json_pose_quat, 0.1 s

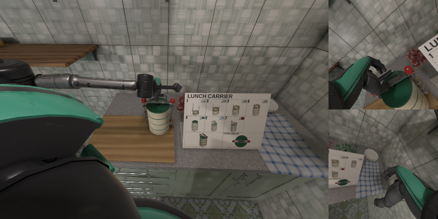R 559 -198 1333, 0 0 -100, 100 -2 0, 70, tips 15 4 124, 24 89 125, 6 89 125, -10 40 66, -21 39 59. L 429 376 1166, 28 18 -94, -77 -54 -33, 34, tips 15 -23 124, 23 -72 125, 6 -73 125, -10 -40 66, -21 -39 59. Base. Head 38 42. Camera 67 51 1510, 59 46 -67, 61 -79 0
{"right": {"position": [0.559, -0.198, 1.333], "rotation": [0.001, 0.715, 0.699, 0.001], "gripper": 0.070, "thumb": [0.015, 0.004, 0.124], "index": [0.024, 0.089, 0.125], "middle": [0.006, 0.089, 0.125], "ring": [-0.010, 0.040, 0.066], "little": [-0.021, 0.039, 0.059]}, "left": {"position": [0.429, 0.376, 1.166], "rotation": [0.146, -0.873, 0.457, -0.083], "gripper": 0.034, "thumb": [0.015, -0.023, 0.124], "index": [0.023, -0.072, 0.125], "middle": [0.006, -0.073, 0.125], "ring": [-0.010, -0.040, 0.066], "little": [-0.021, -0.039, 0.059]}, "base": [0.000, 0.000, 0.000], "head": [0.661, 0.733]}

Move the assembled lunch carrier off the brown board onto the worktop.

{"right": {"rotation": [0.002, 0.714, 0.700, 0.000]}, "left": {"position": [0.431, 0.377, 1.160], "rotation": [0.147, -0.873, 0.457, -0.083], "gripper": 0.028, "thumb": [0.015, -0.023, 0.125], "index": [0.023, -0.071, 0.125], "middle": [0.006, -0.072, 0.125], "ring": [-0.010, -0.040, 0.067], "little": [-0.021, -0.039, 0.060]}}
